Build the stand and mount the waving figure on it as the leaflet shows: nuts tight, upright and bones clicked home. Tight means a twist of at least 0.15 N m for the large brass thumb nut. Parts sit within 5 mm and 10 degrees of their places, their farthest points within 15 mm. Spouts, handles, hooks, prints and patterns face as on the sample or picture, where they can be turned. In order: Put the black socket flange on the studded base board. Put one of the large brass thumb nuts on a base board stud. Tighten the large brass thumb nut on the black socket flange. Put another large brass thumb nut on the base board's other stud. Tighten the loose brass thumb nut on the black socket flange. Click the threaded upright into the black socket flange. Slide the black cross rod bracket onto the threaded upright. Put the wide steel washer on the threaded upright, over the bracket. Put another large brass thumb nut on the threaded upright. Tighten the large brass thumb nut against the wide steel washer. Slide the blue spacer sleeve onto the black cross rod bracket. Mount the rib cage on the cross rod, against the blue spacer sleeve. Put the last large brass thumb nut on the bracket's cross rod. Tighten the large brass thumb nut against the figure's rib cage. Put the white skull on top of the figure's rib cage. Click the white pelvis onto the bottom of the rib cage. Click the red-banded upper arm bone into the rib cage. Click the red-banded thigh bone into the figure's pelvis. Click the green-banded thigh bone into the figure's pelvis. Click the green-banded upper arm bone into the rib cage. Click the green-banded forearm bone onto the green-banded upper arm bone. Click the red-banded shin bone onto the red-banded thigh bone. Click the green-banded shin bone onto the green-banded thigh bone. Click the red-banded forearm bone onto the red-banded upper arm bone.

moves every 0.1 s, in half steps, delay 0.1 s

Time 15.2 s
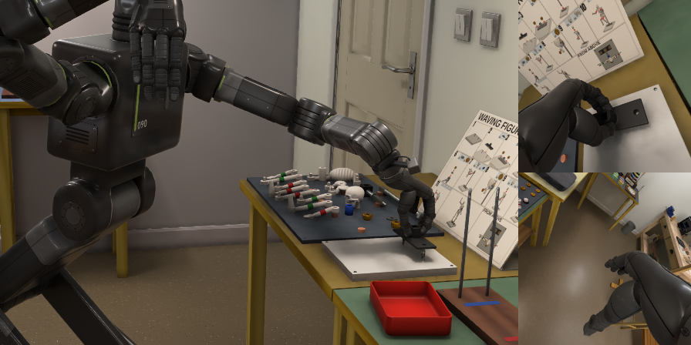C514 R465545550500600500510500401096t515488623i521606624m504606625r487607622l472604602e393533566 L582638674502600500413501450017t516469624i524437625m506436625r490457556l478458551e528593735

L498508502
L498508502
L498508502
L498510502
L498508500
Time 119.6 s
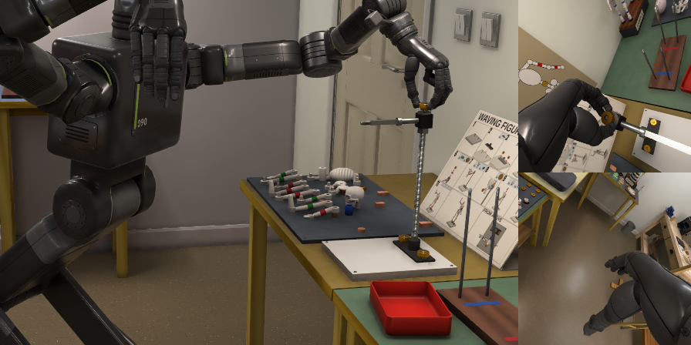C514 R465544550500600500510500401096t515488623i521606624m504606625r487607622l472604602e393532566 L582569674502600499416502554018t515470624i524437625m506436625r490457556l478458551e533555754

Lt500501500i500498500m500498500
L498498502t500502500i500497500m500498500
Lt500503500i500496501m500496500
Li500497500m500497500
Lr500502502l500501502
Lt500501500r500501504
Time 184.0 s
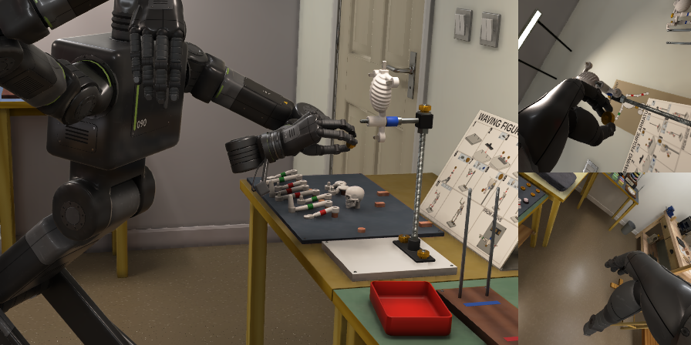C514 R465545550500600500510500401096t515488623i521606624m504606625r487607622l472604602e393533566 L542589676596513526473575560017t515469624i524438625m506437625r490457556l478458551e524602749

L480444439518510482500e485534458
L496454454515508486500e494514471
L513470475508506492500
L523482491503504495500
L517494502502502498500t500484495i498509497
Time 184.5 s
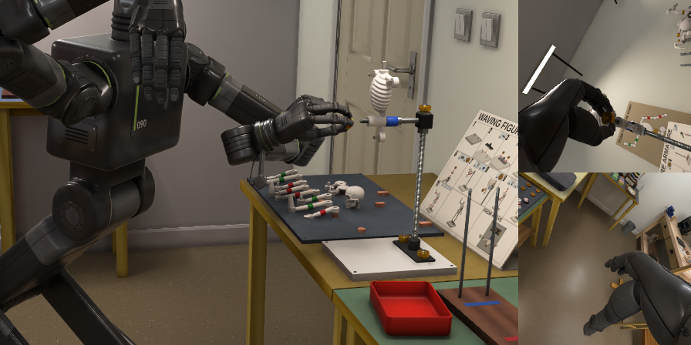C514 R465545550500600500510500401096t515488623i521606624m504606625r487607622l472604602e393533566 L542579665598501522484570569017t515469624i524438625m506437625r490457556l478458551e523605743

L507498505
hold
hold
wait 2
L499498504
L497498507
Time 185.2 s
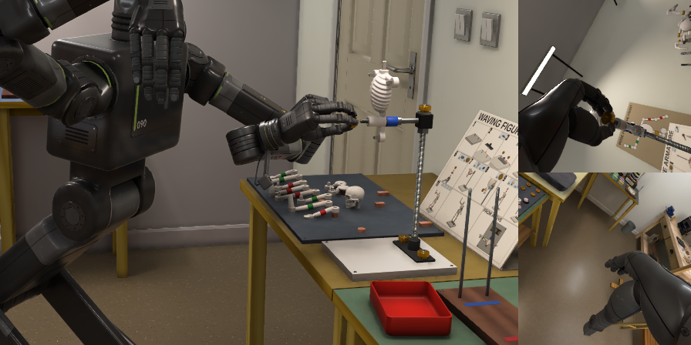C514 R465545550500600500510500401096t515488623i521606624m504606625r487607622l472604602e393533566 L543579665598500521485570570017t515469624i524438625m506437625r490457556l478458551e523605744

hold
hold
hold
L502498502
L505498503500502498500
L508498507
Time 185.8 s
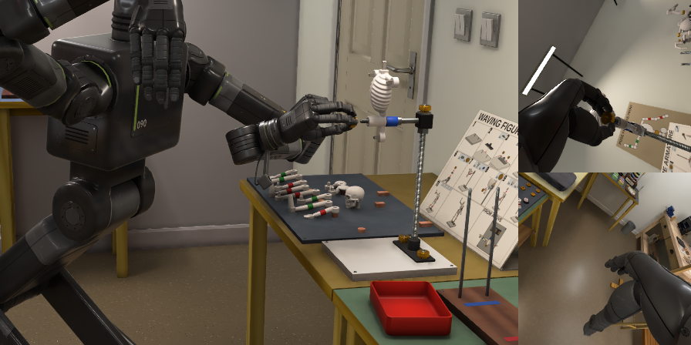C514 R465545550500600500510500401096t515488623i521606624m504606625r487607622l472604602e393533566 L543579665598500521485570570017t515469624i524438625m506437625r490457556l478458551e523605744

L510498506500502500500
L510496506
L510498506
L510498506
L509498504
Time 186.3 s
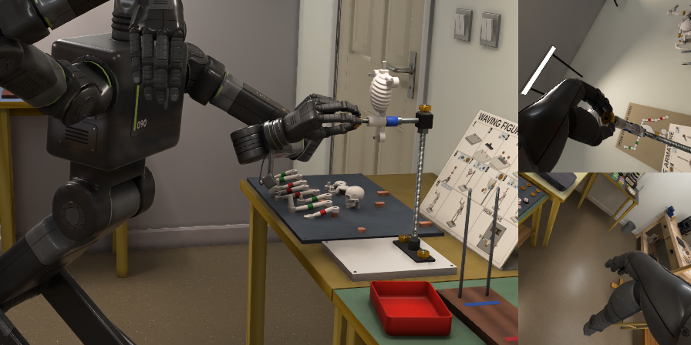C514 R465545550500600500510500401096t515488623i521606624m504606625r487607622l472604602e393533566 L546579666598500520486570570017t515469624i524438625m506437625r490457556l478458551e523604747

L509498504
L509498504
L510498506
L510498506
L507498505
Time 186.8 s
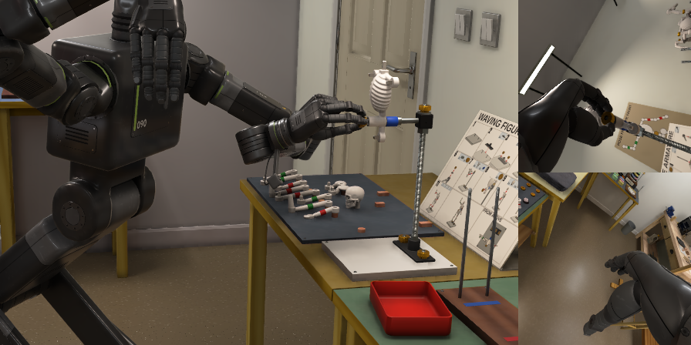C514 R465545550500600500510500401096t515488623i521606624m504606625r487607622l472604602e393533566 L548579667598500520486570570016t514469624i523438625m506437625r490457556l478458551e523603748

L498498502
hold
hold
hold
hold
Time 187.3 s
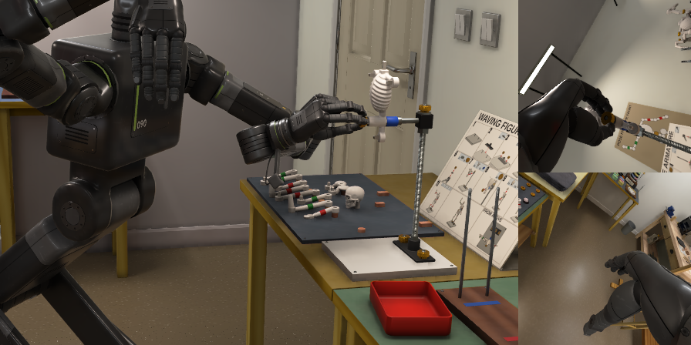C514 R465545550500600500510500401096t515488623i521606624m504606625r487607622l472604602e393533566 L548579667598500520486570570016t514469624i523438625m506437625r490457556l478458551e523603748

hold
L501498504545500509500
L501498504590500519500e526442517
L501498504611500523500
L500498502605500522500t502488497i499507498m500506498e532420489
L498498502569500516500t500496499i500502499m500502499
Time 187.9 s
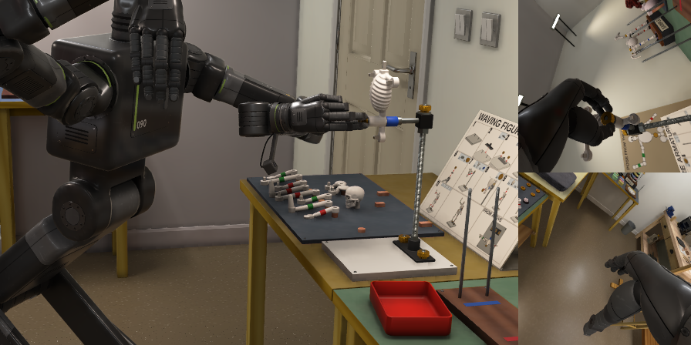C514 R465545550500600500510500401096t515488623i521606624m504606625r487607622l472604602e393533566 L548579667598499520480508598017t515470624i523438625m506437625r490457556l478458551e529590750

Lt500501500i500499500m500499500
Lt499501500i500499500m500498500
Lt499501500i500498500m500498500
L500500502500500500500t499502500i500498500m500497500
Lt499503500i500496500m500496500
L498498502t500503500m500497500
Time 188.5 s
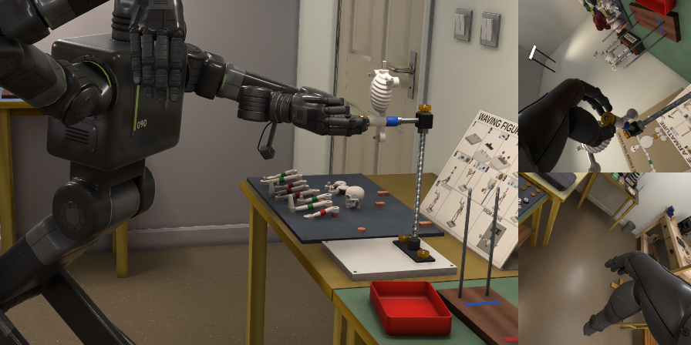C514 R465545550500600500510500401096t515488623i521606624m504606625r487607622l472604602e393533566 L548579667598499520480495598023t514473624i524435625m506434625r490457556l478458551e530587749

Lr500501502l500501501
Li500498500r500502506l501502505
L500498502491500498500t501502500i500497500m500498500r500501505l500501504
L500498502455500489500t501508500i500492500m500492500r500501503l500501503
L501500504414500482500t500510500i500490500m501489500r500500502l500500502e474566514
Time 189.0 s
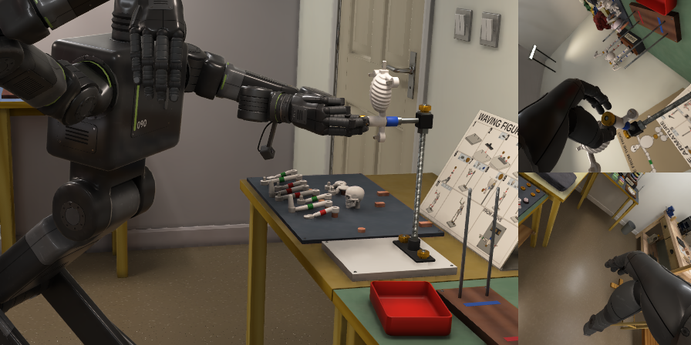C514 R465545550500600500510500401096t515488623i521606624m504606625r487607622l472604602e393533566 L548578667598499520480500598031t515476624i524430625m506430625r490459561l478460555e529590749

L499500504391502477500t500508500i500492500r500500502
L498496500392502477500r500500502l501500502e466572485
L498488492431498484500m500499500r500500502
L499478486472496492500r500500502l500500502
L500464490r500500502l500500502
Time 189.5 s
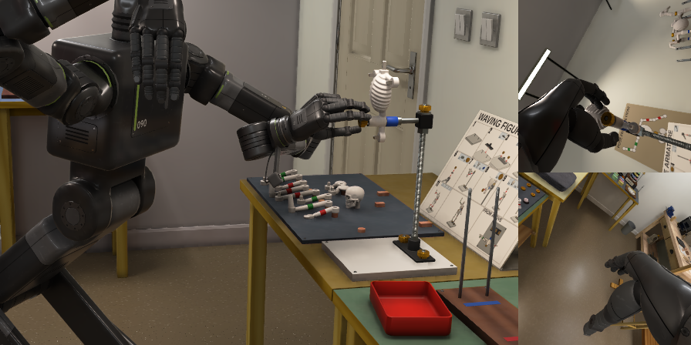C514 R465545550500600500510500401096t515488623i521606624m504606625r487607622l472604602e393533566 L548577666598500521485570570049t515485624i524421625m507420625r490459564l479460558e523604746

L501454496
L504456491r500501501
L505466478500500500500
L507488466t502495500e505488466
L508508463t504494500
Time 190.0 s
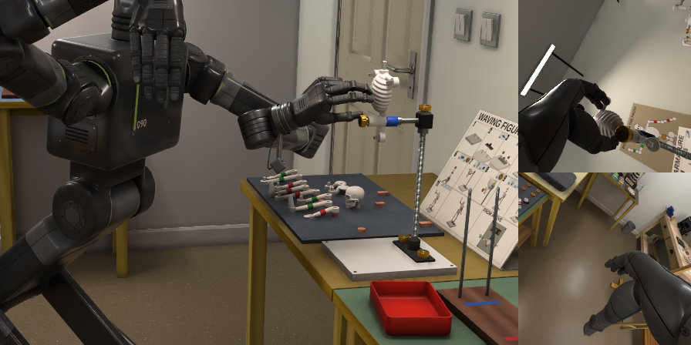C514 R465545550500600500510500401096t515488623i521606624m504606625r487607622l472604602e393533566 L549568662598500522484570569052t512488624i524421625m507420625r490460566l478460559e525600739

L507526478
L503538495t506500500
L498534517
L495522534t502505501
L493502541t499506501
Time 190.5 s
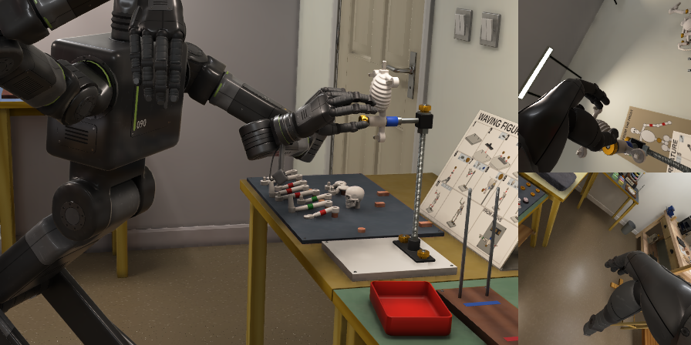C514 R465545550500600500510500401096t515488623i521606624m504606625r487607622l472604602e393533566 L550575658598500522485570570045t518481624i524421625m507420625r490460566l478460559e523604740

L492482537t497506501
L495466524t494504500e510482510
L499458504t493499499
L504464483t494495499
L505480468t497493500
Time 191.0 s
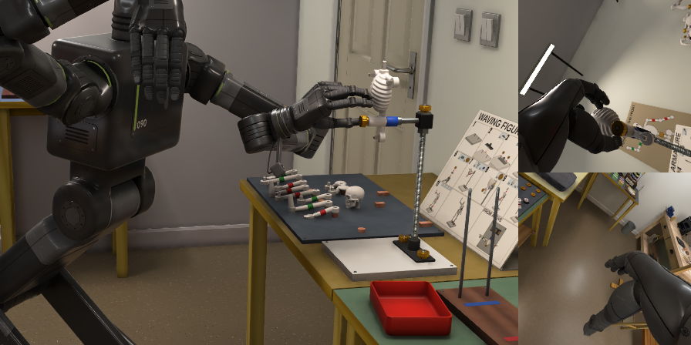C514 R465545550500600500510500401096t515488623i521606624m504606625r487607622l472604602e393533566 L549570664598500522484571569056t514492624i524421625m507420625r490460566l478460559e525600742

L507502466t500494500
L506520472t502496500
L504534491t506498500
L500538508t506501501
L498528529t505504501e498508527
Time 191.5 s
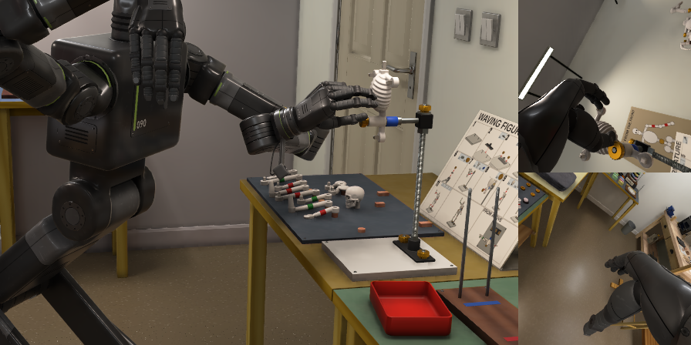C514 R465545549500600500510500401096t515488623i521606624m504606625r487607622l472604602e393533566 L550573657598500522485570569043t513479623i524421625m507420625r490460566l478460559e524603738

L494516540t502508501
L495490542t499509501
L495472534t495508500
L497460515t492503500
L501460494t492497499
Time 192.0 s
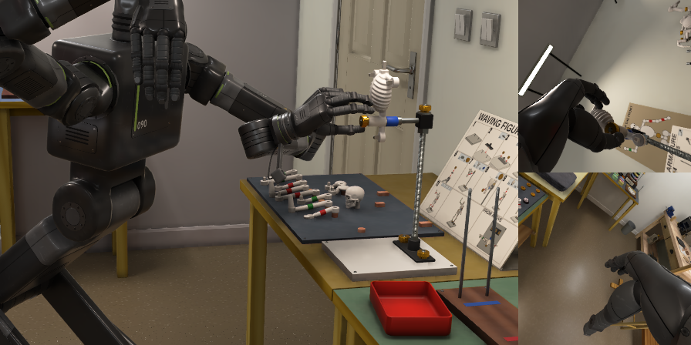C514 R465545550500600500510500401096t515488623i521606624m504606625r487607622l472604602e393533566 L549573664598500522484571569057t519493625i524421625m507420625r490460566l478460559e525602744

L505476474t495494500
L507494466t499493500
L508514470t502493500e499500476
L506530480t505495500e495506489
L502538502t507499500e493514506
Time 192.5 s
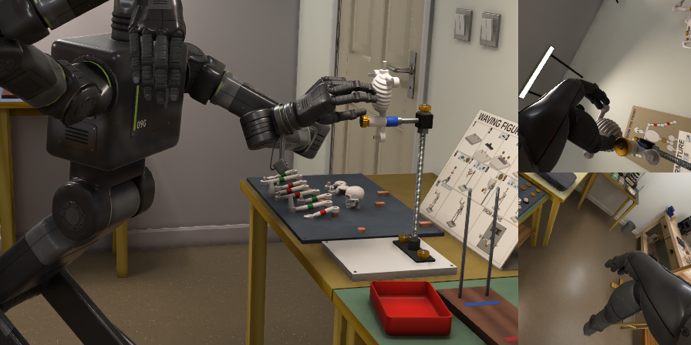C514 R465545550500600500510500401096t515488623i521606624m504606625r487607622l472604602e393533566 L550570658598499522485570570046t509482624i524421625m507420625r490460566l478460559e525601737

L498536521t506503501e493516522
L496520538t504507501
L493502544t501510501
L494480538t497510501
L496464528t493508500
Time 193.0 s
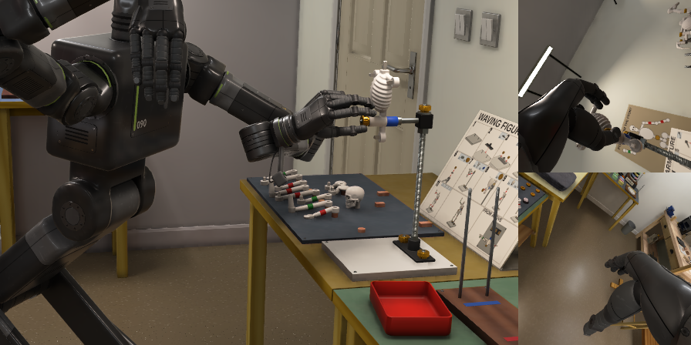C514 R465545550500600500510500401096t515488623i521606624m504606625r487607622l472604602e393533566 L550575662598500522485570569050t523485624i524421625m507420625r490460566l478460559e524603744

L497470515t491501500
Lt491494500
Lt495494500
Lt500495500
Lt502496500
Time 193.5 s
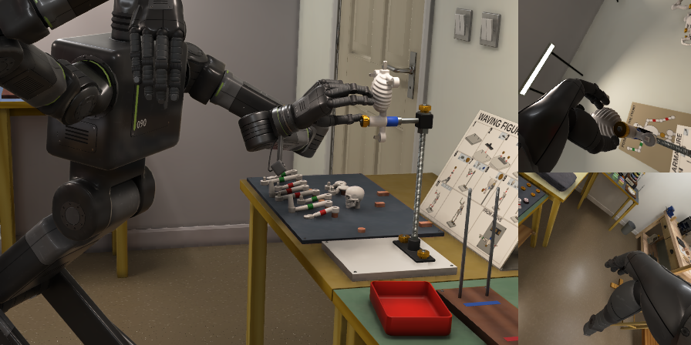C514 R465545550500600500510500401096t515488623i521606624m504606625r487607622l472604602e393533566 L549571665598500522485570569053t512489624i524421625m507420625r490460566l478460559e525601744

L499498504t503496500
L500494500t503496500
L503486493t503496500
L504478483t503496500
L506476472
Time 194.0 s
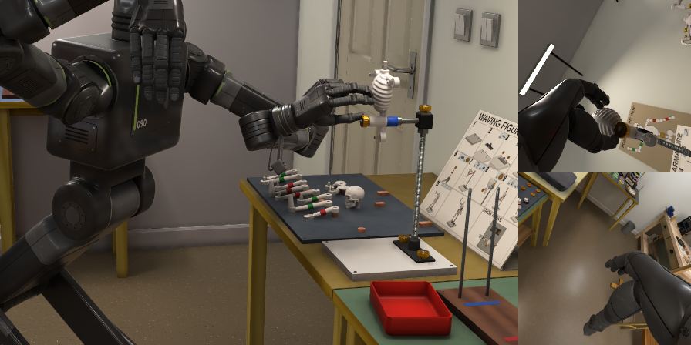C514 R465545550500600500510500401096t515488623i521606624m504606625r487607622l472604602e393533566 L550569664598500522484570569051t513487624i524421625m507420625r490460566l478460559e525600742

L507488466t504496500e505488468
L509508465e502496471
L507528476t500501500
L502540491t498502500
L496540511
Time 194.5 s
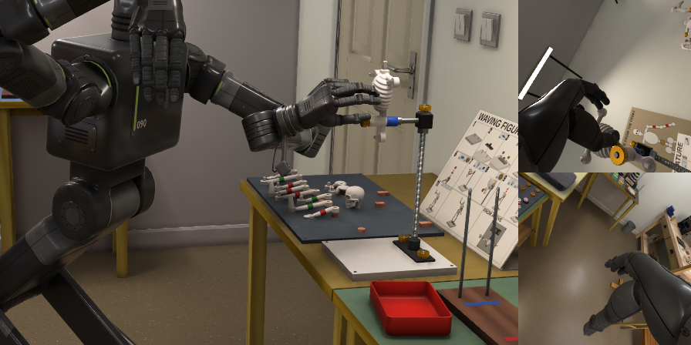C514 R465545550500600500510500401096t515488623i521606624m504606625r487607622l472604602e393533566 L551571656598500522484570569048t517484624i524421625m507420625r490460566l478460559e524601736

L494534530
L491518541
L489500545
L490490537e504492530
L495492522
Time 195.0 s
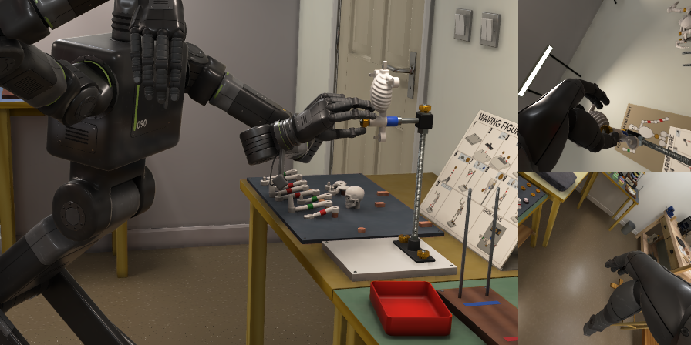C514 R465545550500600500510500401096t515488623i521606624m504606625r487607622l472604602e393533566 L550577663598500522485570569050t516486624i524421625m507420625r490460566l478460559e524603745

hold
hold
hold
L501506512t500499500m500501500
L502512520t501491499i500504500m500504499r500500499l501500499
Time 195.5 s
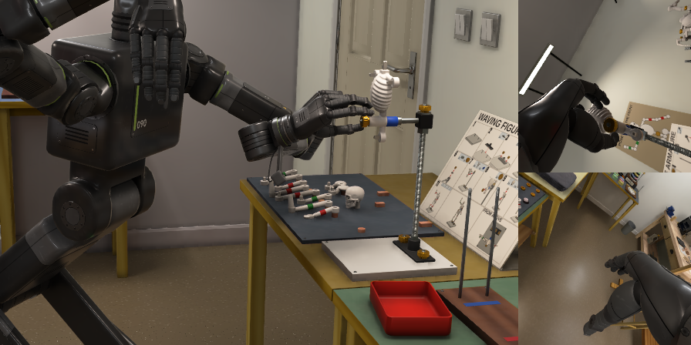C514 R465545550500600500510500401096t515488623i521606624m504606625r487607622l472604602e393533566 L549576665598500522485570569050t515486624i524421625m507420625r490460566l478460559e524603746

L501510516t500498500i500502500m500502500r500500501l501501500
Lt500494500i500507500m500506500r500500501
L498498502t499491500i500511500m500511500l500500501
Lt500489500i500511500m500512500
Lt500490500i500511500m500512500
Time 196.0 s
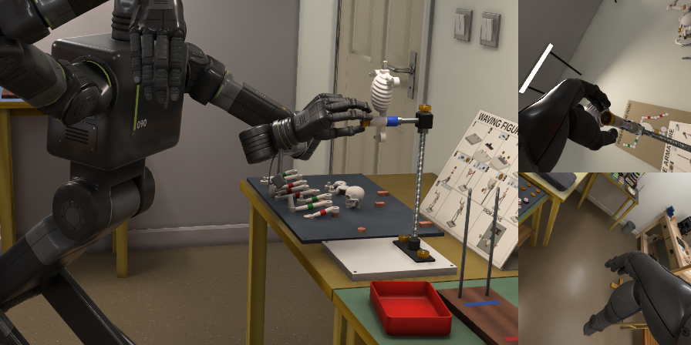C514 R465545550500600500510500401096t515488623i521606624m504606625r487607622l472604602e393533566 L550578667598500522485570569029t515475624i524431625m506431625r490460567l479461560e523604748

Lt501491498i499505499m500504499r500500499l500500499
Lt502477491i498510496m499509495r500500497l500500497
Lt504464482i497516493m499515491
Lt504466484m499515493r500500497l501500497
Lt502473489i498514495m500512495r500500497
